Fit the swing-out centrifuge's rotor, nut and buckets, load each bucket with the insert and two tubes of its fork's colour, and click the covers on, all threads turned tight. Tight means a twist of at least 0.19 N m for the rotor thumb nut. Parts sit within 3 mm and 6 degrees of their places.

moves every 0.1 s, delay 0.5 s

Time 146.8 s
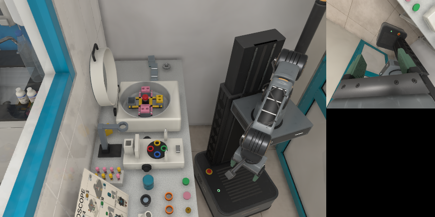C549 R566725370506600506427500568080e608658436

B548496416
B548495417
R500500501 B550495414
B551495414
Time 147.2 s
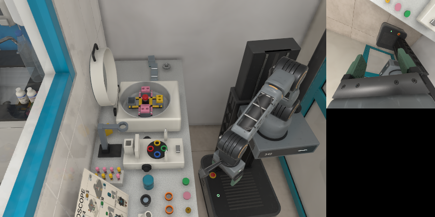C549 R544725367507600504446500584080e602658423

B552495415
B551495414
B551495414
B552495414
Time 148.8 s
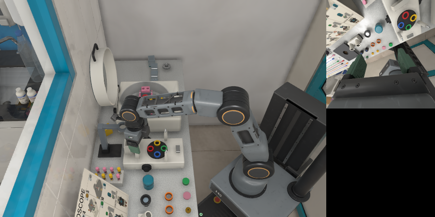C549 R468725405508600497539500592080e545658389

R500500500 B530498454
B526498462
B524498467
R500500499 B520498471
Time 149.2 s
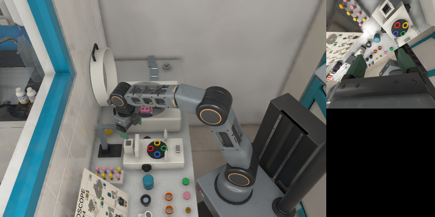C549 R459725421507600495556500583080e532658390

B517499476
B514499481
B510499485
B507499490
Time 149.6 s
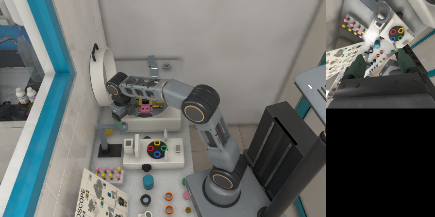C549 R455725433506600494568500574080e522658392

R500500500 B504499494
B505499497
B516499498
B531499500
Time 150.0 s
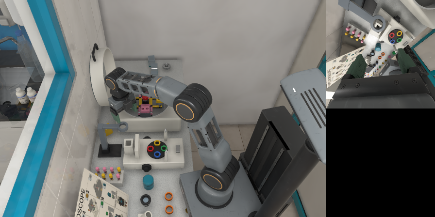C549 R453725438506600494572500569080e517658393

B540500507
B537500512
B525500511
hold
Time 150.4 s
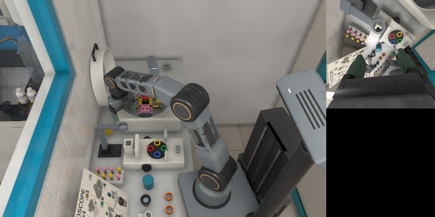C549 R451724440505600494574500567080e514658393

hold
hold
hold
hold
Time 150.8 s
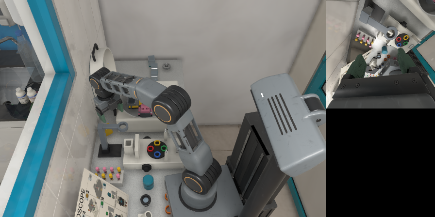C549 R435725436506600494574500568080e499658390

hold
hold
hold
hold
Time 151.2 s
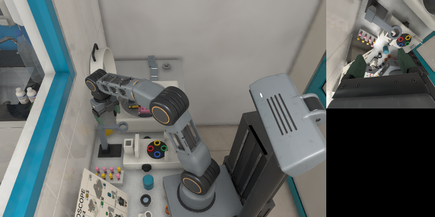C549 R435725435506600494573500569080e499658390

R501502504501494501478
R502505508502487503500
R503508514502478505500
R504511518504470506500
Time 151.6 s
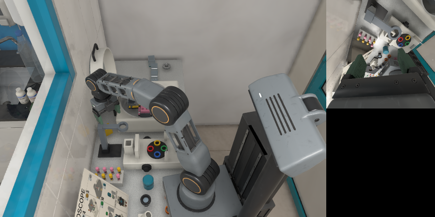C549 R435725436506600494573500568080e499658390

R504513523506464506500
R505514525507460506500
R506515526509458505500
R506515526510458504500
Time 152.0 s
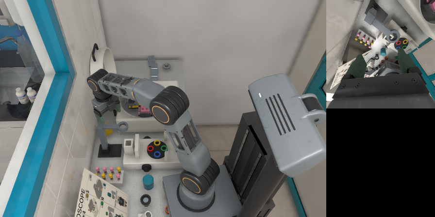C549 R436727439503600497559501580080e500657390

R505515526511458503500
R505515526512459503500
R506515525513459502500
R506514525514459500500
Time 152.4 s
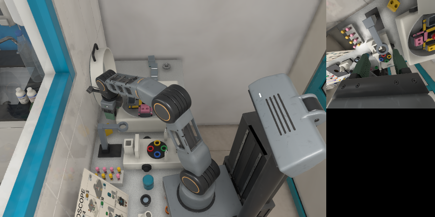C549 R438733449493600506507494600058e502657392

R505514524515462499500
R504513522514466499500
R502513516512473499500
R500513510508482499500
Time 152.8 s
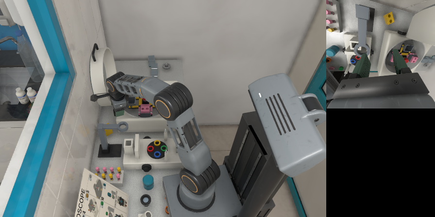C549 R441739460482597516450477584058e503658395

R494514501504491499500
R490515495
R487516492
R488515492
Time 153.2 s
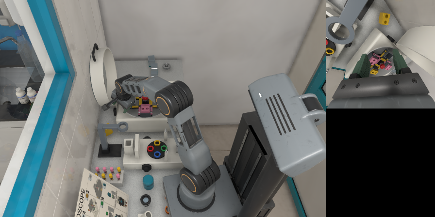C549 R443745469474593524417466544058e503660399

R490514493
R492510494
R495506497
R498502499
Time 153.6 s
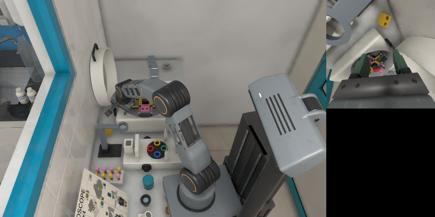C549 R439751468473593526413465536058e500662401

hold
hold
R493504500501497501500
R486508499502494502500
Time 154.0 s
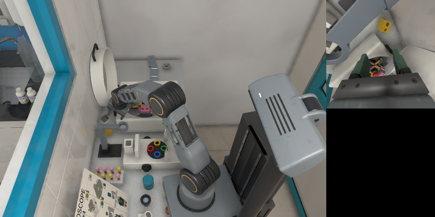C549 R435756466473593526413465536058e497663402

R480512499502492503500
R479513500501492503500
R480515501501494503500
R482516502500496503500
R484518503499498504500
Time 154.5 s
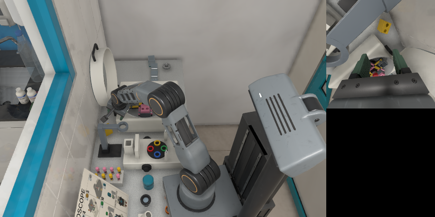C549 R434757466472592526413464533058e496665403

R486518504499500503500
R488519504499503502500
R490519503498505501500
R492519503498507500500
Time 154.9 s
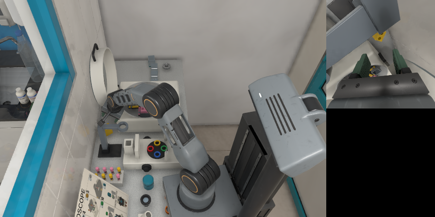C549 R425763467465591524412460524058e491670406

R493519503497509499500
R494519502497511498500
R495519502497512497500
R496518503497513496500
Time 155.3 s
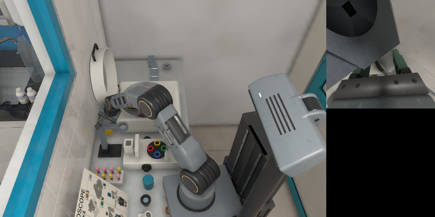C549 R419771468462590523414457526058e486676410

R497517503497514496500
R498514503498513495500
R499511502499511496500
R499508501499508497500
